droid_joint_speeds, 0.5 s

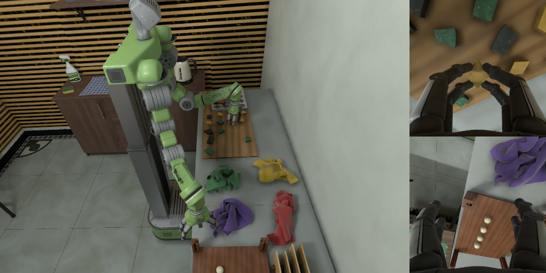R joints 68 -2 55 64 113 157 27, 244 -606 179, 0 0 -100, 96 28 0, 126, tips 18 -74 147, 18 74 147, -18 74 147, -18 -74 147. L joints 0 -9 35 83 127 139 3, 462 193 80, 0 -1 -100, 56 83 -1, 15, tips 19 15 146, 18 -16 146, -18 -15 146, -18 15 146. Torso joints 803. Base. Camera 325 -1084 1129, -4 74 -68, 100 0 -6

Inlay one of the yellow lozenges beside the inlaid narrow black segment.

[0.00, 0.00, 0.00, 0.00, 0.00, 0.00, 0.00, 0.00, 0.000, 0.000, 0.000, 0.000, 0.000, 0.000, 0.000, 0.000, 0.000, 0.000, 0.000, 0.000, 0.72, -0.02, 0.02, -0.01, 0.01, 0.00, -0.15, 0.99, 0.000, 0.000, 0.000, 0.000, 0.000, 0.000, 0.000, 0.000, 0.000, 0.000, 0.000, 0.000, 0.000, 0.000, 0.000, 0.000]
